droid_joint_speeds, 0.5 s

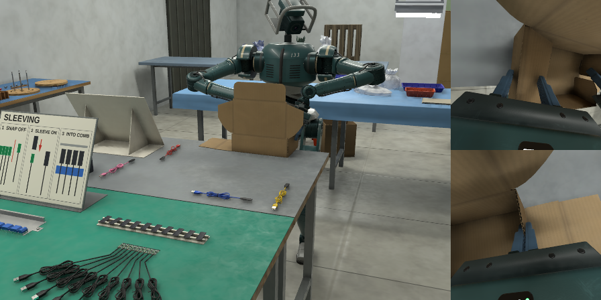R joints 73 39 -100 121 -150 80 94, 462 -123 846, 61 -2 -79, -4 -100 0, 2. L joints 88 49 -104 117 -108 55 68, 445 125 877, 27 -30 -91, -13 -95 27, 50. Torso joints 373. Base. Camera 2350 580 1436, -88 -36 -31, -37 93 -2

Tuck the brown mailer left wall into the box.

[0.00, 0.00, 0.00, 0.00, 0.00, 0.00, 0.00, 1.00, 0.01, -0.35, -0.18, -0.05, -0.55, 0.42, 0.55, 0.60, 0.001, 0.000, 0.000, 0.000]
